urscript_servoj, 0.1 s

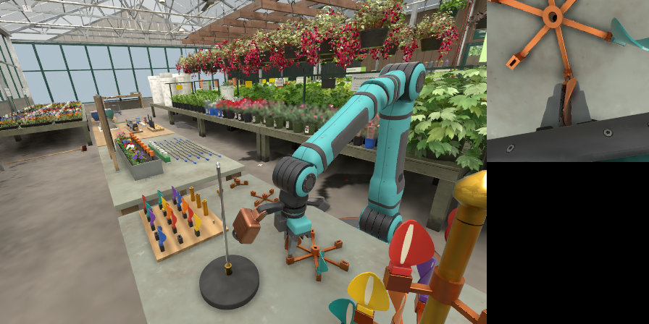R joints 18 1 114 -3 66 18, 603 -187 59, -3 -4 -100, 57 82 -5, 9. Base. Camera 1072 18 509, -75 -56 -35, -58 81 -5
servoj([0.3147, 0.0209, 1.9835, -0.0497, 1.1490, 0.3153])
rq_move(234)
set_base([0.000, 0.000, 0.0000])

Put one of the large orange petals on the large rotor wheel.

servoj([0.3156, 0.0276, 1.9999, -0.0501, 1.1253, 0.3155])
rq_move(255)
set_base([0.000, 0.000, 0.0001])
